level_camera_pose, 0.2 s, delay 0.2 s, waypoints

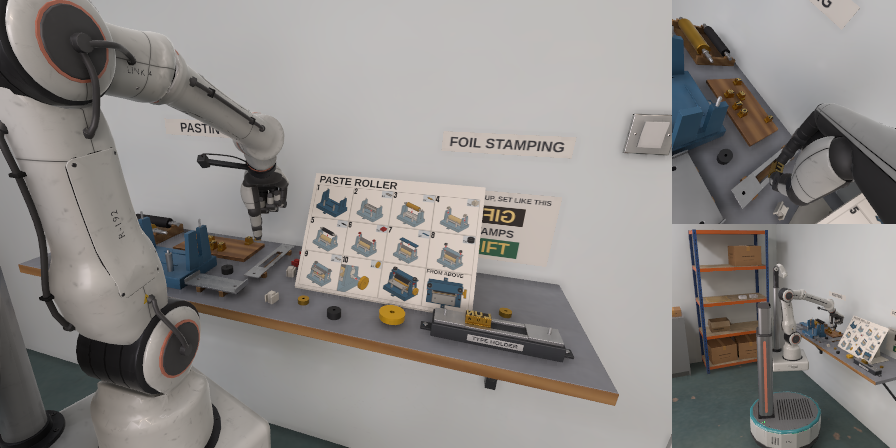R -194 320 878, -1 100 6, -13 -6 99, 4, tips 21 48 176, 22 82 178, 9 64 89, -14 61 80, -31 59 72. Base. Camera 452, 1 33 95, 100 -2 0
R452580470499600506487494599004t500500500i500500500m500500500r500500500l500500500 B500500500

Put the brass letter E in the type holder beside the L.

R475580453500600504486496599000t501515496i502486495l501500500
